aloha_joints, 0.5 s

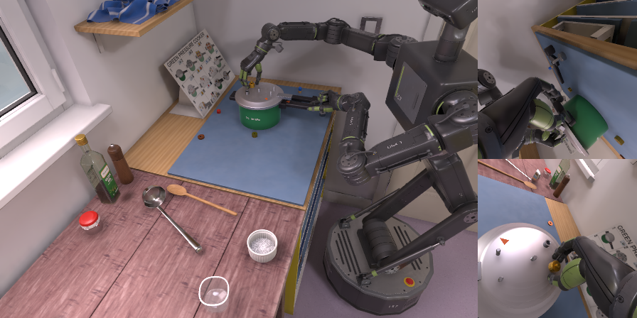R joints 86 60 -76 77 90 -63 -8, 590 -377 170, 0 -1 -100, 92 39 0, 32, tips 15 23 124, 24 70 125, 7 70 125, -10 40 66, -21 39 59. L joints 59 -1 -91 113 5 -62 -30, 354 -235 115, 90 -32 -30, 40 88 26, 23, tips 14 -27 124, 24 -65 125, 6 -67 125, -10 -43 56, -22 -42 51. Torso joints 452. Base. Camera 649 896 877, 2 -74 -67, -100 4 -7
[1.026, -0.023, -1.587, 1.973, 0.086, -1.088, -0.528, 0.24, 0.014, -0.027, 0.124, 0.024, -0.065, 0.125, 0.006, -0.067, 0.125, -0.010, -0.043, 0.056, -0.022, -0.042, 0.051, 1.496, 1.056, -1.328, 1.340, 1.570, -1.095, -0.140, 0.33, 0.015, 0.023, 0.124, 0.024, 0.070, 0.125, 0.007, 0.070, 0.125, -0.010, 0.040, 0.066, -0.021, 0.039, 0.059, 0.452, 0.000, 0.000, 0.000]

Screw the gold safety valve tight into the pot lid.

[1.030, -0.024, -1.582, 1.979, 0.091, -1.094, -0.529, 0.09, 0.013, -0.038, 0.122, 0.023, -0.062, 0.124, 0.006, -0.058, 0.122, -0.010, -0.044, 0.055, -0.021, -0.041, 0.051, 1.521, 0.808, -1.247, 0.766, 1.944, -1.512, -1.216, 0.33, 0.015, 0.023, 0.124, 0.024, 0.070, 0.125, 0.007, 0.070, 0.125, -0.010, 0.040, 0.065, -0.021, 0.039, 0.059, 0.450, 0.000, 0.000, 0.000]
